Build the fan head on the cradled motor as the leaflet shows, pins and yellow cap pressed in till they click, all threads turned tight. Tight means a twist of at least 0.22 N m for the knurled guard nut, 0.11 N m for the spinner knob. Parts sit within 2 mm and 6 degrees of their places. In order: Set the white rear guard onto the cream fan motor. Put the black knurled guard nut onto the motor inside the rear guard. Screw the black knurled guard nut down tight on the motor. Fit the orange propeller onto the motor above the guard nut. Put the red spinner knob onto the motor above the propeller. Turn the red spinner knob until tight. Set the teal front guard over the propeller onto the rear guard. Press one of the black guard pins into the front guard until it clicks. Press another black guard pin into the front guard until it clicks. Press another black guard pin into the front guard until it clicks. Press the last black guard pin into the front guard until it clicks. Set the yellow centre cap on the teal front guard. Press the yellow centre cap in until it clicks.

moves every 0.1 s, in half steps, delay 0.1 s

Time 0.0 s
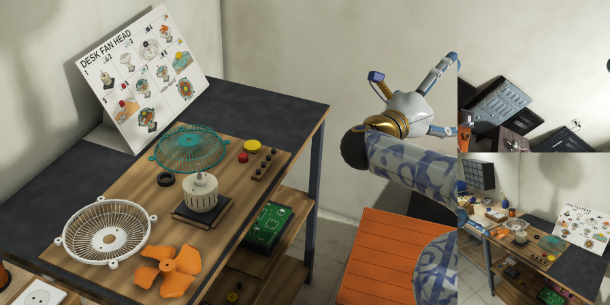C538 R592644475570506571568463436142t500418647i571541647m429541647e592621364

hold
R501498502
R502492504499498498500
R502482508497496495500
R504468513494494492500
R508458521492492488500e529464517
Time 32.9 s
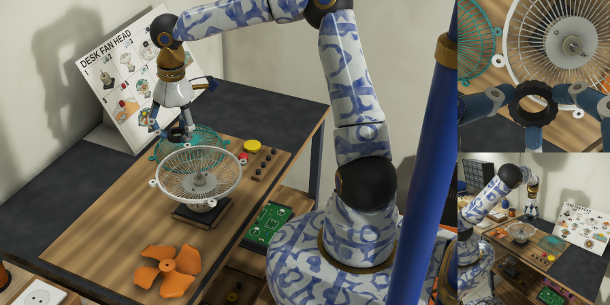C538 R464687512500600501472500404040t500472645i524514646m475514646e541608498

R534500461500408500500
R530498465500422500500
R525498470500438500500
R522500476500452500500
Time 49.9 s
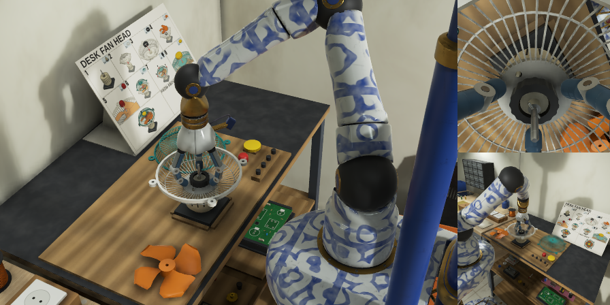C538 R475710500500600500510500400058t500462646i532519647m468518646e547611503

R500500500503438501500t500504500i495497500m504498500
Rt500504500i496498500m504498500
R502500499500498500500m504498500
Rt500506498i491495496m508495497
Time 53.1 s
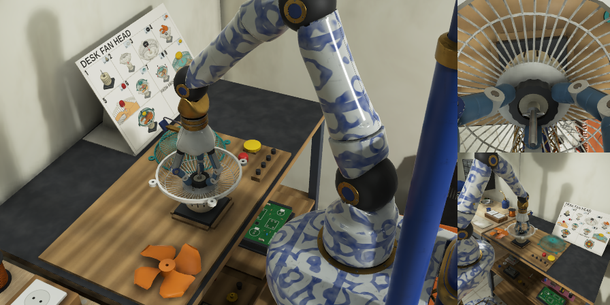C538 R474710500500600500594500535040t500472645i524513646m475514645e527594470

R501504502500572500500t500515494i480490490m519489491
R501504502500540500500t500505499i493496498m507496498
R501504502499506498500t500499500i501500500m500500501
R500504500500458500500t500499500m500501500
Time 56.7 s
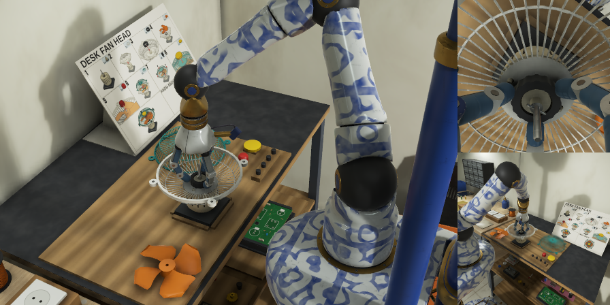C538 R474710501500600500448500415042t500471646i530514647m480513645e543605496

Rt500514496i479491492m512493495
Rt500515495i481488492m515494494
R497500499i481485491m517493493
Rt500515494i480484490m519493492
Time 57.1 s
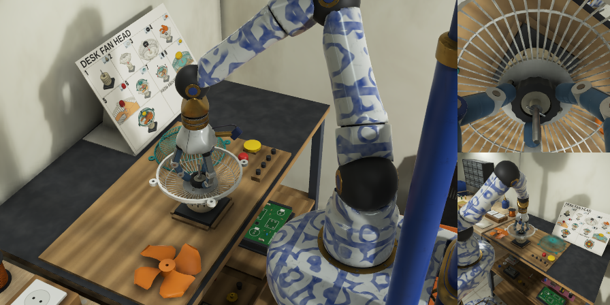C538 R474710501500600501454501411041t500472646i526517647m476512646e544605496

R497500499498508501500t500516494i478485489m519492492
R497500499498536501500t500517493i477484488m520492491e496496496
R500502500497568499500t500518493i475484488m520491491
R502502499497592499500t500519492i473485486m520490490
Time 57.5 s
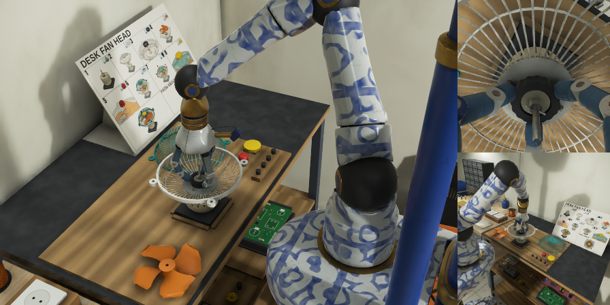C538 R474710501499600501445500417040t500472646i528514647m478513646e543605496

R501502497499606498500t500520492i471485485m521489489
R501502497499612498500e480482465
R501502497497612499500t500522491i471483484m523489488
R500502496497612499500t500522490i470483483m524488487
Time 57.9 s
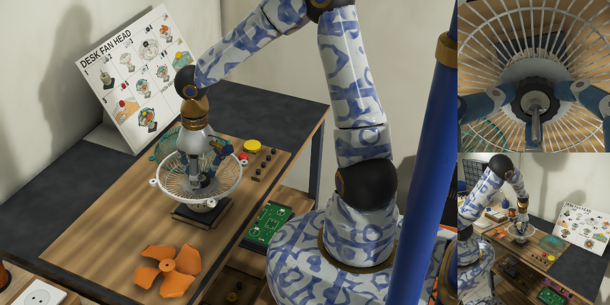C538 R475710501500600501403501475040t500472646i527514646m478513646e539600489

R498502496499614498500t500523490i469482483m525488487
R497502495499614498500t501524489i469482482m526487486e482488473
R497502495500612500500t501525489i468481481m528487485
R497504495498612501500
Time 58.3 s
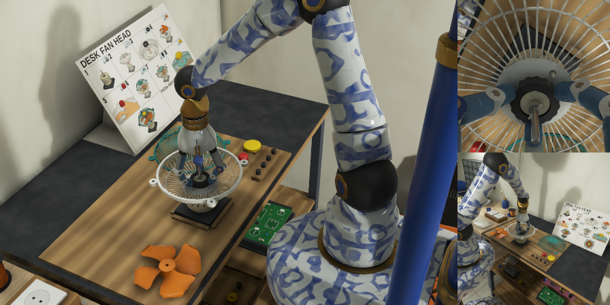C538 R475710500501600501416500554040t500472646i526515646m477513646e535597482

R496504496498604501500t501526487i467480479m530487483
R494502496499580498500t501527487i466479478m531486482
R494502496499558498500
R495502498500540500500t501528486i465477476m533485480
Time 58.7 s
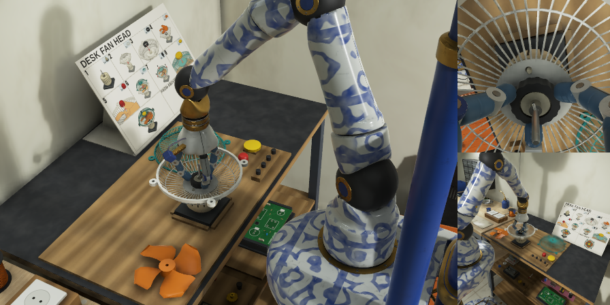C538 R475710500501600500473500596040t500473646i526515646m477513646e532596477

R495502498499532503500i464477475m534484479
R495502498498530501500t501529485i463476474e499502503
R495502498500530500500t501530485i462476473m535483478
R495502498500528500500t501530484i462475472m536483477
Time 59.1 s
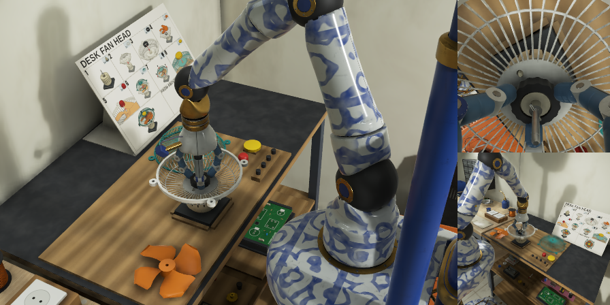C538 R475710500501600500499500600040t500473646i526515646m477513646e531595476

R495502498500528500500
R493504499498530501500t501530484i462476473
R493504499499530503500
R494502501501530502500
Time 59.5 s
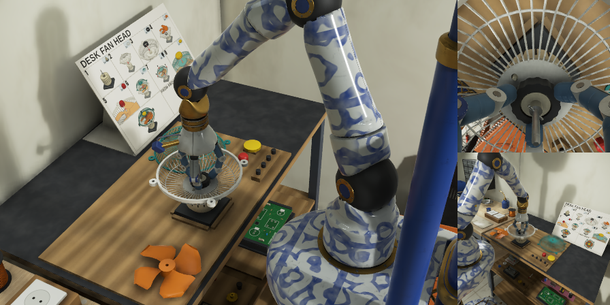C538 R475710500501600500521500598039t500473646i526515646m477514646e530595474

R494502501500530500500
R494504501498530501500
R494504501498530501500
R494504501500530500500
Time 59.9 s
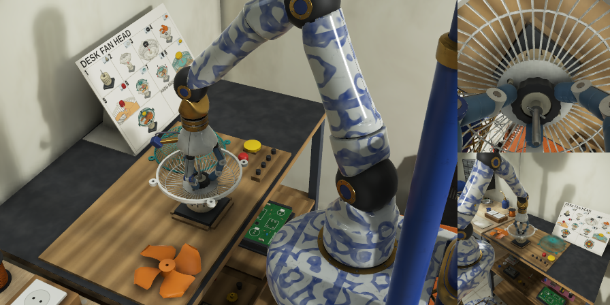C538 R475710499501600500542500591039t500474646i527515646m478514645e530595473

R492504502500528500500
R493504504501522502500
R493504504501516502500t501528486m533481478
R495504503500512500500
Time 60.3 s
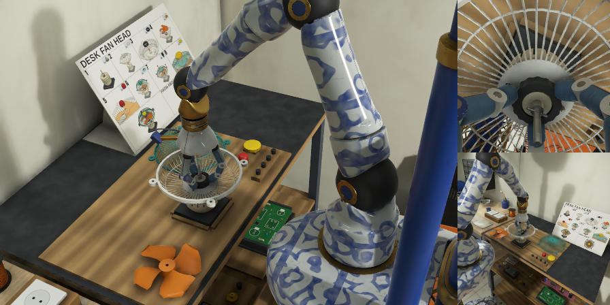C538 R475710499501600500558500582039t500474645i527515646m479515645e529595472

R493504504500510500500
R493504504500510500500
R495504503501512502500
R493504504501520502500t501528486i460477472
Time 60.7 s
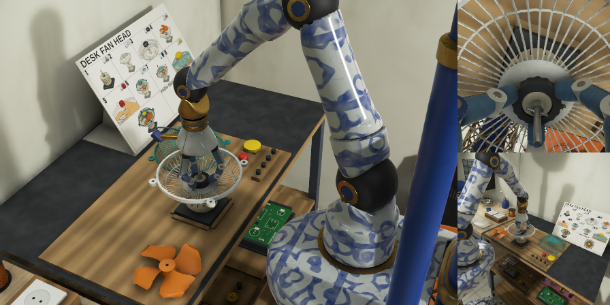C538 R475710499501600500564500577039t500474645i528515646m479515645e528595472

R493504504500526500500
R494504505500522500500
R496504504500516500500
R496504504501512502500
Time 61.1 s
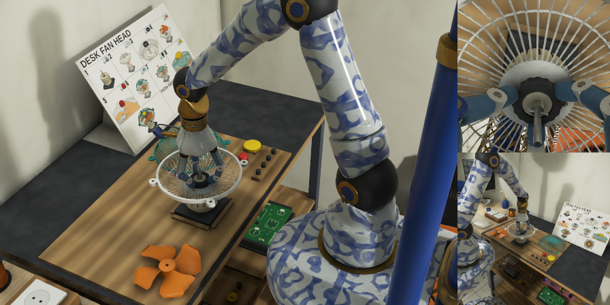C538 R475710499501600499574500567039t500474645i527515646m479515646e528595471

R495502503501510502500t501529485i460478472
R495502503500510500500t501529486m533481479e501502506
R495502503500512500500t501529485
R497502504500520500500t501528486
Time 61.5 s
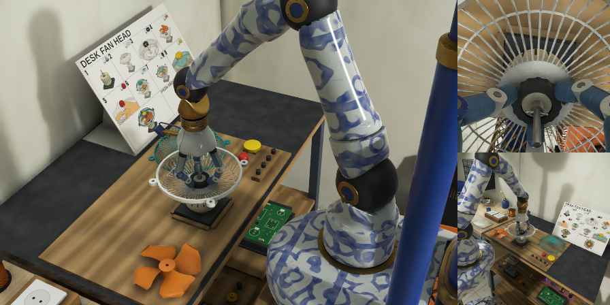C538 R475710499501600499579500561039t500474645i527516646m478515646e528595471

R496502502501526502500t501528485
R497504504501530502500t501528486
R497502504500530500500t501528486m533481479
R496502504500530500500t501528486
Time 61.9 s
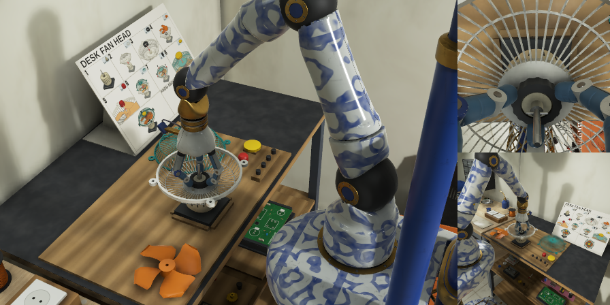C538 R474710499500600500589500547039t500474646i527515646m478515646e528595470

R496504504500530500500t501528486m532480479
R497502504500532500500t502528486i459479472
R497502504500530500500t502528486m531479479
R497504504501522502500t502528486i458481472
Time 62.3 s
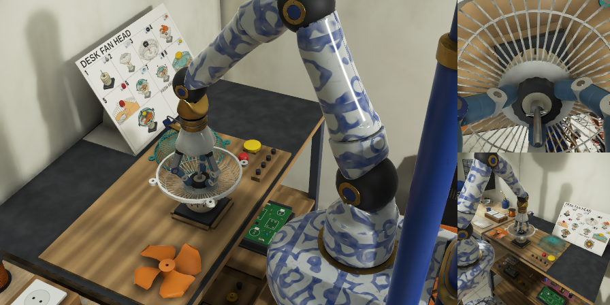C538 R474710499501600499596499527040t500474646i528513646m480516646e527595469

R497502504501516502500t502528486m530477479
R498502505500514500500t502528486m529476479
R498500501500498500500t502528486i456483472m529475479
Rt502528486i456484472
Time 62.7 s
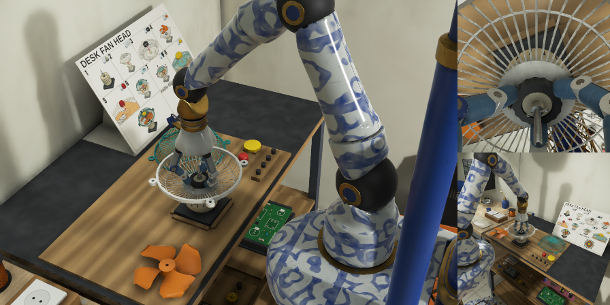C538 R474710499500600499599500515040t500474646i529512646m480518645e526594469

Rt502528486m529475479
Rt502528486m529475479
Rt502528486
Rt501521490i466484481m523480486
Rt501508498i487495496m508493497
Rt500499500i500500501m500500501
Rt500499500i500501500m499500500
Rt500498500i500501500m499500500
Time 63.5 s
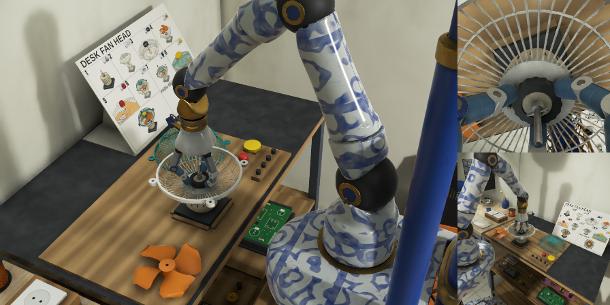C538 R474710499500600499598500518042t500473646i530514647m479518646e527594469

Rt500498499i501501499m498500499
Rt500496500i502501500m497501500
Rt500497500i502501500
Rm498500500
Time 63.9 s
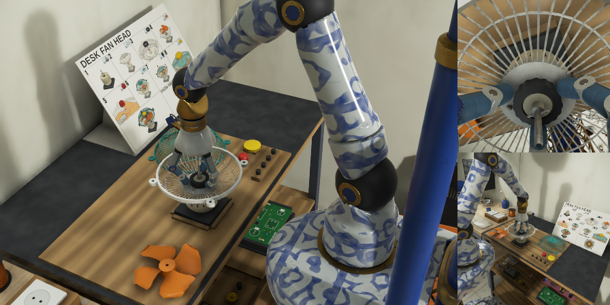C538 R474710499500600500598500518048t500470646i531515646m476520646e526594469

Rt500498500i499501500m497499500
Ri498501500m496498500
Rt500498500
hold
Rt500499501i499501500m498499500
hold
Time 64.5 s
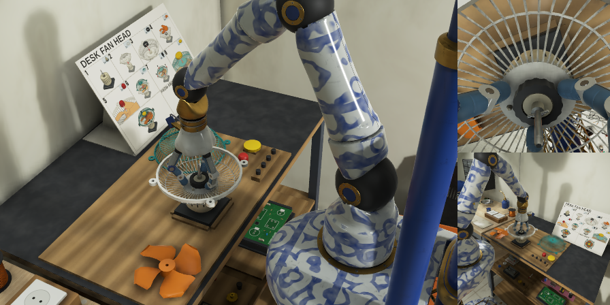C538 R474710499500600500598500518052t500467646i530517646m471518646e526594469

R501500502500494500500t500496500i502502500m497501500
R502498504500466500500
R503498505501436502500t500497500
R503498505501420502500m499501500
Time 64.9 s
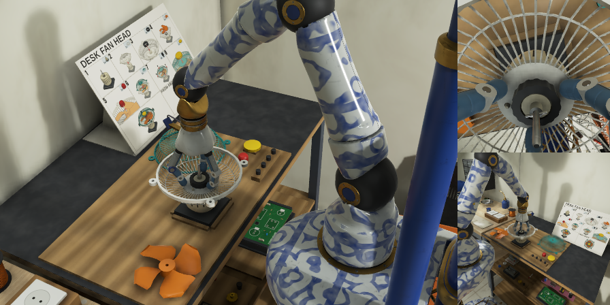C538 R474710500500600500594500534058t500463646i532518646m469518646e527594469

R503500501501422502500t500502500i498499500m502499500
R500500500500450500500t500508500i493496500m507496500
Rt500512500i490494500m510494500
R500500500500498500500t500506500i496498500m504498500
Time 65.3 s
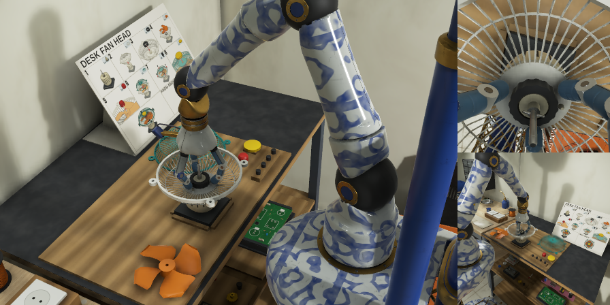C538 R474710500500600500570500571050t500467646i529516647m472517646e528595471

Rt500507497i490494496m510494496
Rt500518492i477487488m524486488
Rt500529485i465480476m535479476
Rt500529485i464480476m536479476
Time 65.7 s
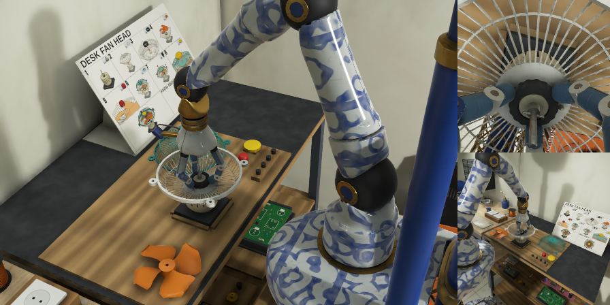C538 R474710500500600500570500571040t500472645i524514645m476515645e528595471

Rm535479476
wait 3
R501496502
hold
hold
R500494500500512500500
R500494500500522500500
R501496502500528500500
R501496502500528500500i463483477m532477477
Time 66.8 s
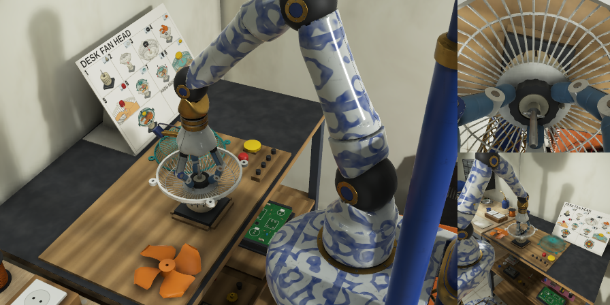C538 R475710500500600500575500566040t500472645i525512645m477516645e528595471

R499496503500522500500
R499496503500516500500i460486476m529474478
R500500500500496500500
Ri459487476m528473478
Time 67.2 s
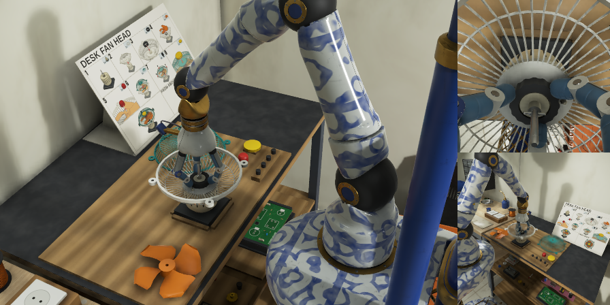C538 R475710500500600500584500555040t500472645i527510646m480517645e528594470

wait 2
Ri460487475m529473477
Rt500519492i473488487m522484488
Rt500505498i493498498m505495498
Rt500499500i500500501m499500500
Rt500499500i500501500m499500500
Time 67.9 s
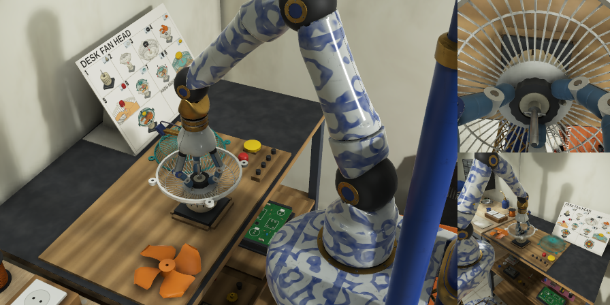C538 R475710500500600500581500558042t500471645i528511646m478517646e528594470

Rt500499500i501501500m498500500
Rt500498500i501501500m498500500
Ri501502500m498500500
hold
Rt500501500i500501500
Rt500499500i500502500m497500500
Ri500503500m496500500
Rt500498501
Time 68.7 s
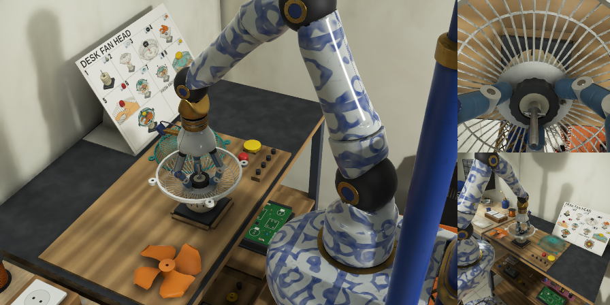C538 R475710500500600500582500558049t500468646i530514646m474518646e528594470

hold
Rm498500501
Rt500499500i500501500
hold
hold
Rm500499500
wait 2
R500478500
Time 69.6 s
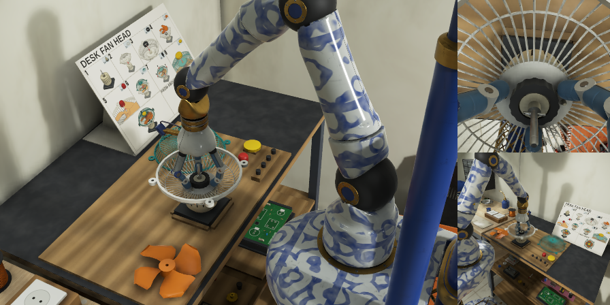C538 R475710500500600500582500558053t500465646i530517647m470517647e528594470

R499454498
R496436484503496505500
R490430467508486512500
R483442444516468523500
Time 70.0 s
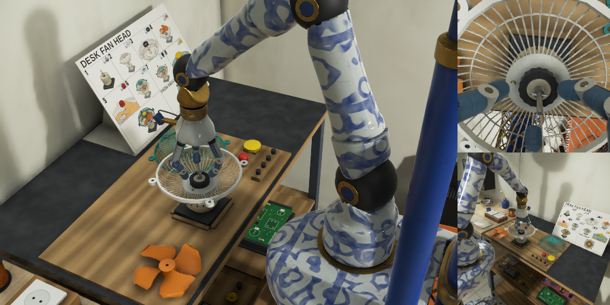C538 R474700498497600502580501560053t500465646i530517647m470517647e532592465

R477462422523450533500
R475482414529432537500
R473492410532418533500
R472502411531410522500
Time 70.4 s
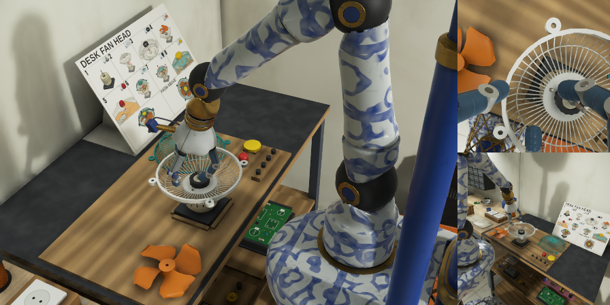C538 R468693482472595513549502587053t500465646i530517647m470517647e544586449

R471512414529410508500
R471528419523408488500
R470546426517408471500
R472566440513412458500
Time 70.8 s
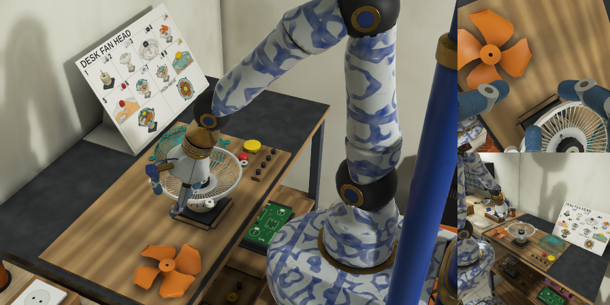C538 R462697464464593509484484597053t500465646i530517647m470517647e546586445

R480576459508420454500
R486576471503434456500
R490568480498454465500
R494558487498474479500
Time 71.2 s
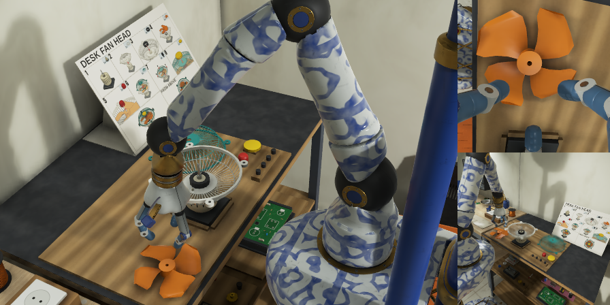C538 R458712456494600501432495574053t500465646i530517647m470517647e523593458

R496544493498490492500
R500524496
hold
hold
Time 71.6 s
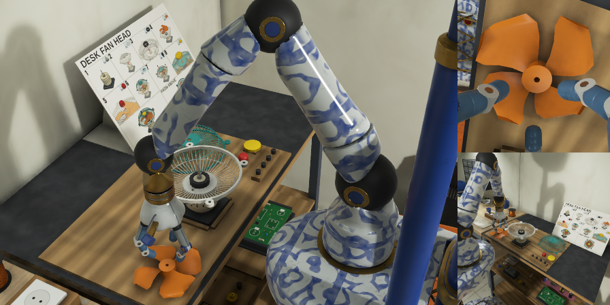C538 R457720454500600500427500568053t500465646i530517647m470517647e513599462

hold
R497520504
R495542507
R495548507500502500500e468526516
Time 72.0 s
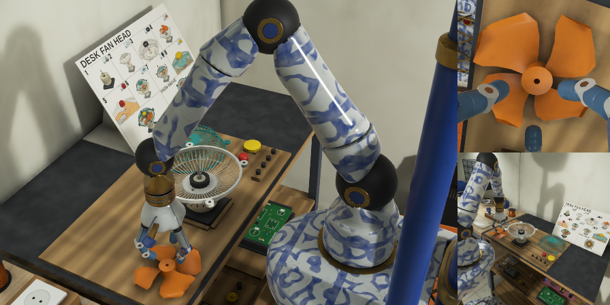C538 R457723455500600500427500568053t500465646i530517647m470517647e512600463

R499540503
R500522500
hold
hold
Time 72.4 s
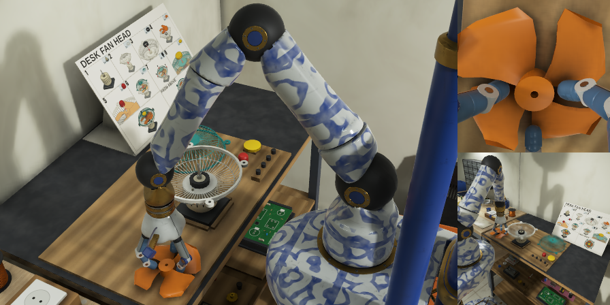C538 R457730455500600500427500569053t500465646i529517646m470517647e506604465

Rt500503500i498499500m503499500
Rt500508500i496498500m505498500
Rt500505500m505497500
Rt500505500i496497500m505497500
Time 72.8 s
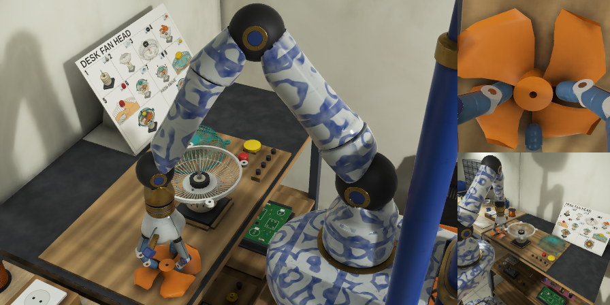C538 R457730455500600500427500569046t500470647i527516646m473516647e506604465

Rt500504500i496497500m505497500
hold
Rt500505498i494496498m507496497
Rt500516493i480488490m520489489
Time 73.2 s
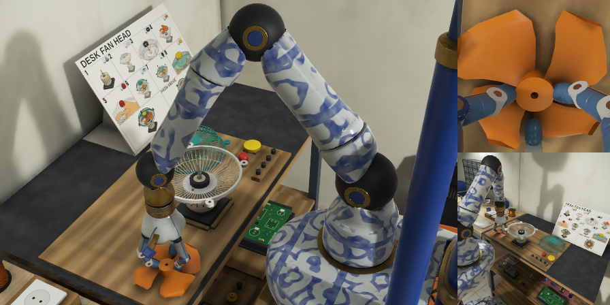C538 R457730455500600500427500569037t500474647i524514647m478513647e506604465

Rt500524488i470482481m529483481
Rt500520490i476483485m520489487
Rt500519492i482481489m511494495
Rt500513496i490484494m504499500
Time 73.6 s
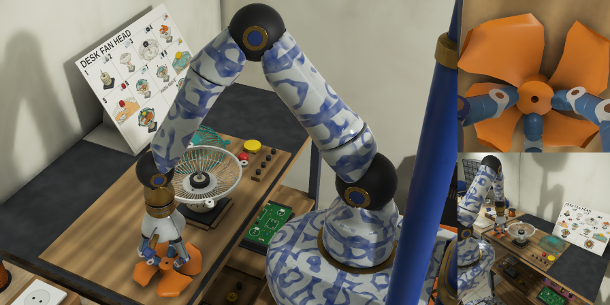C538 R457730455500600500427500569023t500476645i518516645m490505640e506604465

Rt500510497i494486496m500501501
R500496500t500507498i497487497m498502502
R500478500t500506498i499489498m496503502
R500458500t500504499i500492499m494504503
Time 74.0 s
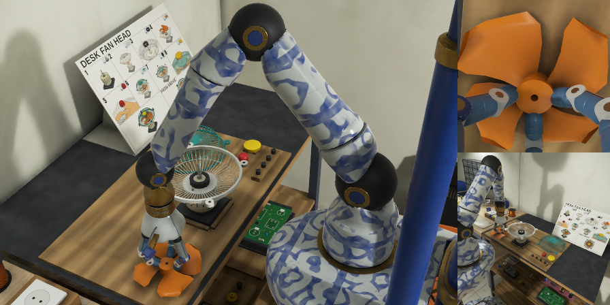C538 R457729455500600500427500569026t500475647i520514646m489507643e506604465

R498434496500504500500t500504499i499494499m495502502
R497416495500508500500t500503499i498496499
R502402504499514498500m498501501
R507398519499522498500i498497499m498501501
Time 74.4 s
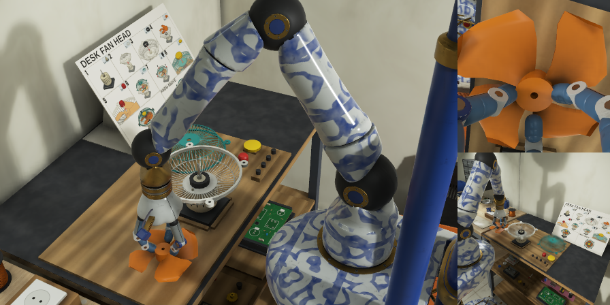C538 R456714455500600500430500572032t500474647i523514647m484509645e514598462

R513400531499530498500t500502499m497502501
R518404540499536498500i499498499
R525416555499538498500
R533432571501540497500t500504498i496497498m501499499
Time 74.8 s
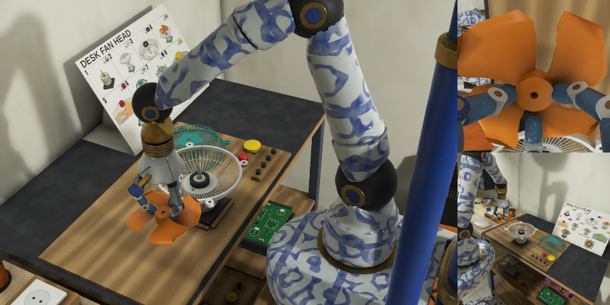C538 R460693461500600500448500585034t500474647i524514647m481511646e528591457

R539456583501540497500t500507498i492494497m505497498
R542476593501540497500t500509497i489492496m508495496
R545490596500540500500t500512496i487489494m510494495
R545496596500538500500t500510496i490490495m506497497
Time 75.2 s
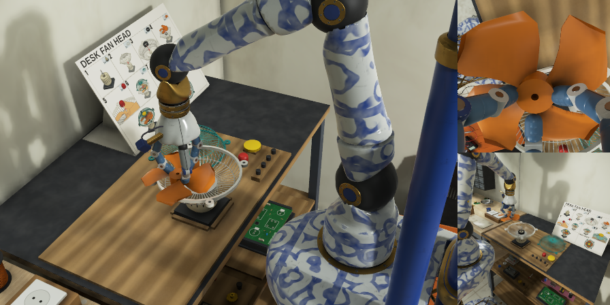C538 R469685479500600499475501597028t500475646i521515646m486508643e537588455

R544498588502532499500t500507497i495490496m500500501
R536500578502526499500t500505498i498491498m495503502
R529500559502518499500t500503499i500492499m494504503
R521500543502510499500t500503499i500494499
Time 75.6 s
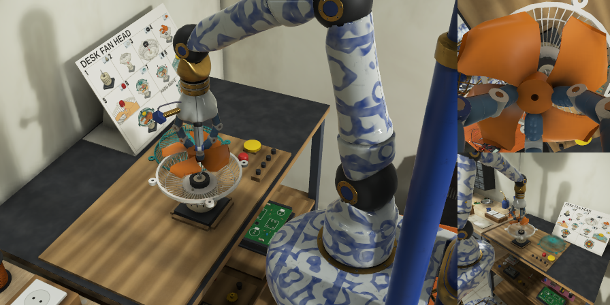C538 R477685496500600499497501600028t500475646i522514646m487508643e539588457

R512500523
R504500507502502499500i497495498m499500500
Rt500505498i494494497m501499499
Rt500506498i493493497m503498499
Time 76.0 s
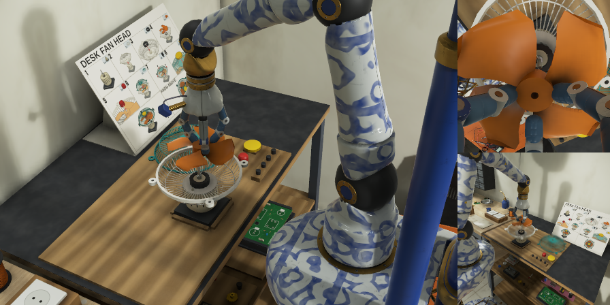C538 R480685500500600500500500600032t500475647i524514646m483510645e539588458

R498502501t500508497i492492496m504498498
R493516504498502501500t500509497i491491496m505497498
R487532504t500508497i492492496m503498499
R490538503i493492497m501500500
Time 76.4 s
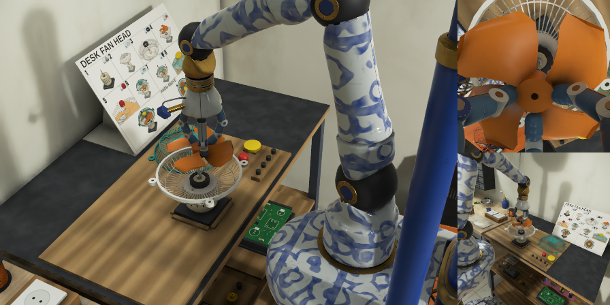C538 R479687501500600499501501600028t500475646i522514646m488507643e539588459

R496534500t500506498i495492498m498501501
R500518500t500504498i497493498m496502501
R500506500t500503499i497494499m495503502
Ri498495499
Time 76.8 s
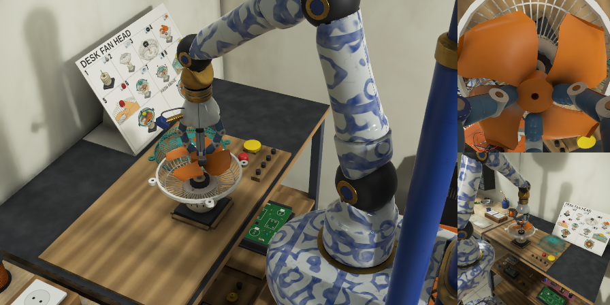C538 R478693501500600499501501600029t500475646i523514646m486508644e536590463

Rt500505499i495494498m499500501
Rt500507497i492492496m504498498
R500502500499500503500m504498498
R500504500t500507498i493492497m502499499
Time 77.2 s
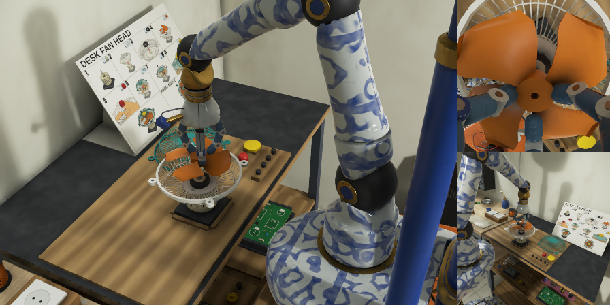C538 R478693501500600499501501600029t500475646i523514646m486508644e536590463

R500506500t500506498i494492497
R500510500t500507498i493491497m501499500
R500510500i494492497m500500501
R500510500t500506499i495492498m499500501
